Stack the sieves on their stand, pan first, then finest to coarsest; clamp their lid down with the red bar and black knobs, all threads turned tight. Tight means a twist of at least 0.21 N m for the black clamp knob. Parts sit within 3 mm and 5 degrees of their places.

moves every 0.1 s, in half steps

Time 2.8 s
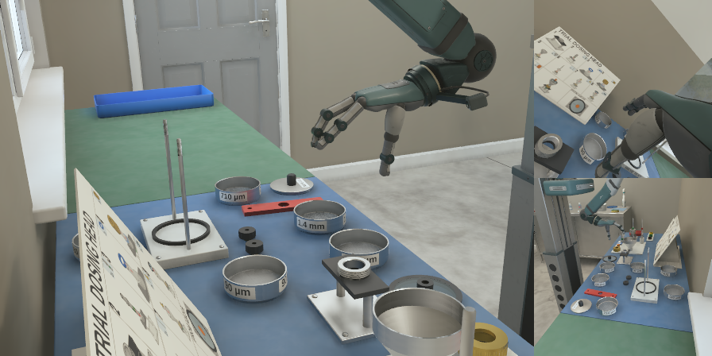C519 R530567469455588486413453482096t515488623i521606624m504606625e516471470

hold
Rt500499499i500502499
Rt500492497i500509496m500505498
Rt498485492i500514492m500514492
Rt499480487i500521486m500516488
Rt500484487i500519485m500515488
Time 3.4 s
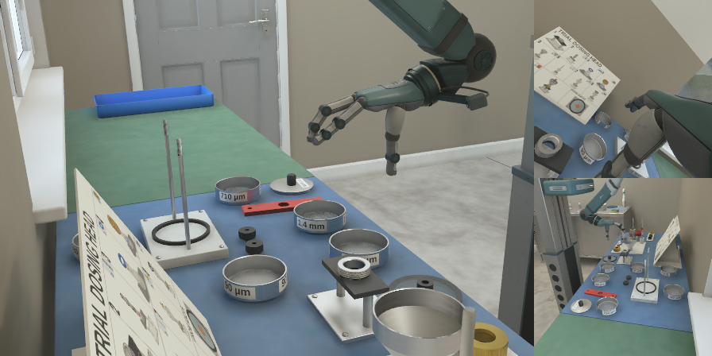C519 R530567469455588486413453482096t514474616i521618619m504618618e516471470

Rt500490490m500512490
Rt501494494m500508494
hold
Rt501501501i500498501m500499501
R493502500t500509508i500488510m500489510
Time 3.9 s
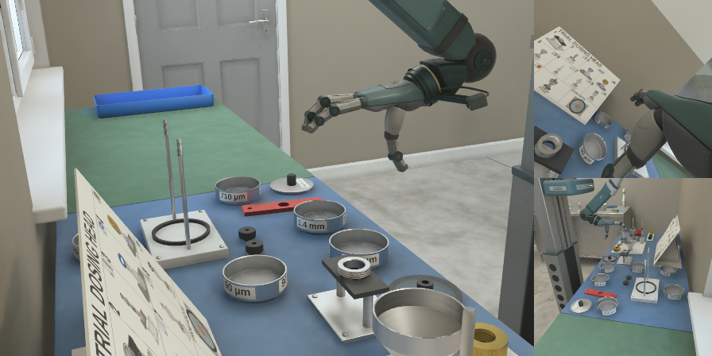C519 R530567469455588486413453482096t515464607i521629607m504630609e516471470

R482506498501500497500t500510508i500497502m500499500
R460516493501500494500t500511507i500492504m500496501
R434524491503502491500t500501501i500495504m500495504
R416530489504502488500i500497503m500496504
R406532485504502488500t500498499i500498502m500496503
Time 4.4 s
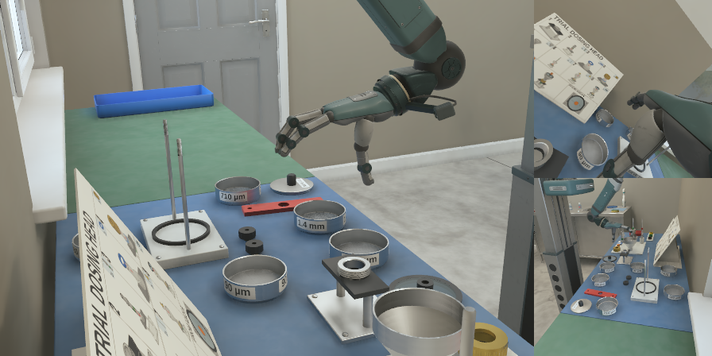C519 R517572467461591488410459482096t515473614i521619616m504621616e515461471

R402534486504502488500t500501501i500498501m500497502
R402534486506502487500t500503502
R402534486504500485500t500508504i500494503m500497501
R401534484504500485500t501519507i500486505m500493502
R402536486504500488500t500502501i500499501m500499501
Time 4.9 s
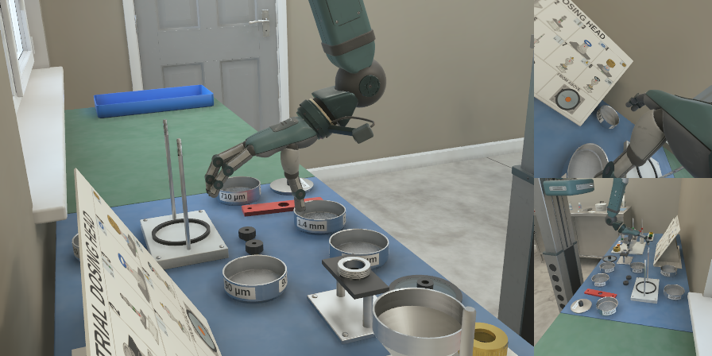C519 R490582463473596492406472481096t515481618i521612619m504616618e515453472

R400536487504500488500t500505502i500498501m500498501
R400536487504500485500t500490496i500509497m500504499
R402536486503500486500
R402536486504500488500
R402534486504500488500
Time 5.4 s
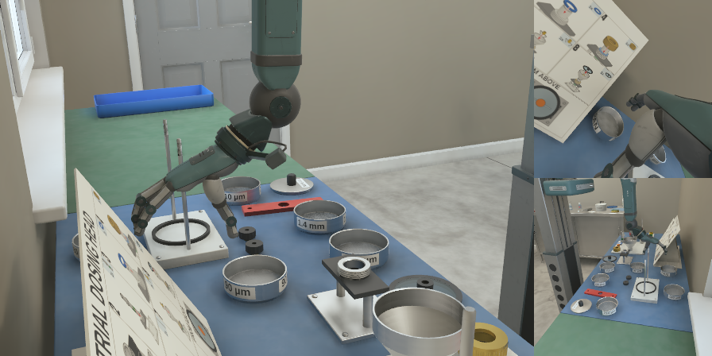C519 R463593459485599496403484481096t516477617i521618617m504618618e515459473

R407534487504500488500
R417534490502500489500
R440534492502500492500
R466534496
R487532499500500500500
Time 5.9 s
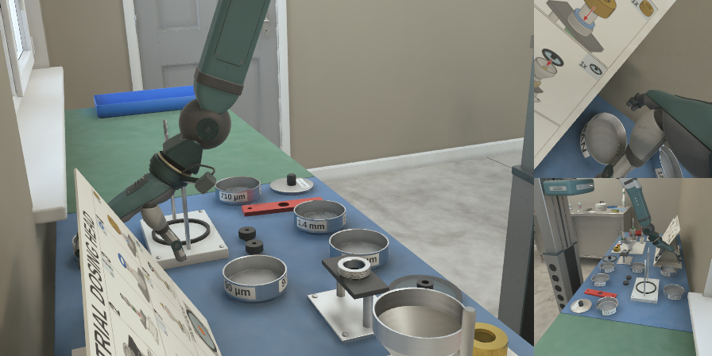C519 R445602456494600499402494481096t515476616i521618617m504618618e516474474

R496528501
R498520501
hold
hold
R503500501
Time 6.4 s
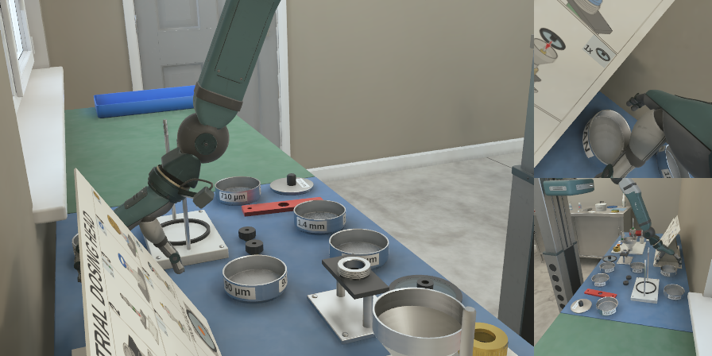C519 R444606456494600499402494481096t515476616i521618617m504618618e517479474

R501510502
R499522503
R501538502
R501546502
R500542500
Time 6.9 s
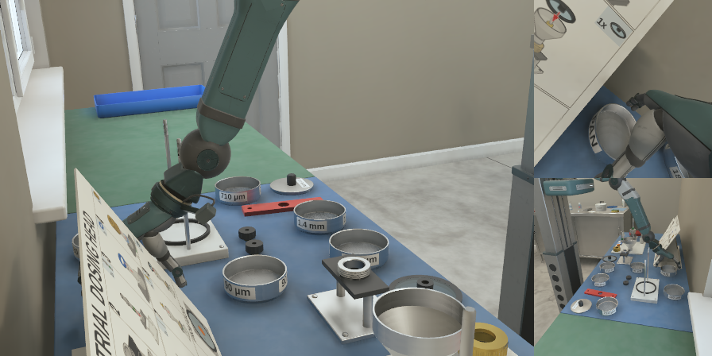C519 R444614456494600499402494481096t515476616i521618617m504618618e520488475

R500530500
R500514500
R500504500
hold
Rt500502502i500492505m500494504
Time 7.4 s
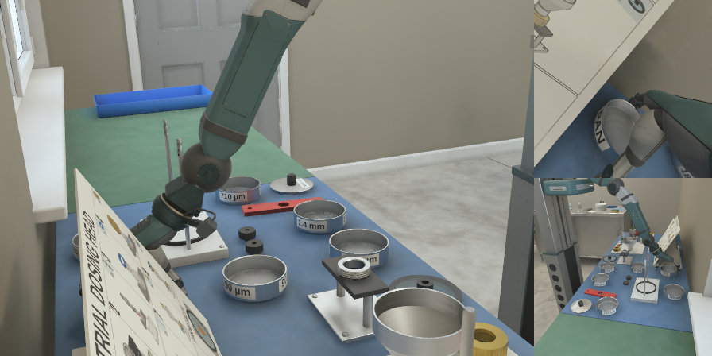C519 R444618456494600499402494481096t515476616i521618617m504618618e523494475

Rt500512507i500486508m500488507
Ri500497501m500488506
Ri500501498m500488503
R501502502t500503501m500489501
Rt500510503i500493503m500499500
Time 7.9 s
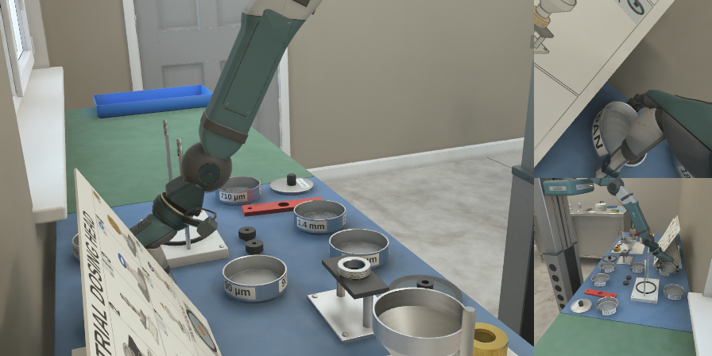C519 R444618456494600499402494481096t515484622i521615619m504606624e522493475

Rt500525505i499482507m500495501
Rt500540505i499473508m500490502
Rt501541503i499474506m500484502
Ri499473505m501483501
hold
Rt500535502m501482501
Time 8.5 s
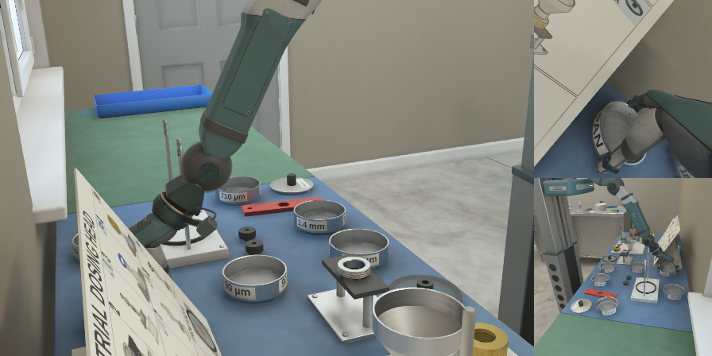C519 R444617456493600498402493481096t515493624i521608622m504607625e522493475

hold
R501502502
R501490502
R498476504
R489452519502504499500
R484436542500508500500
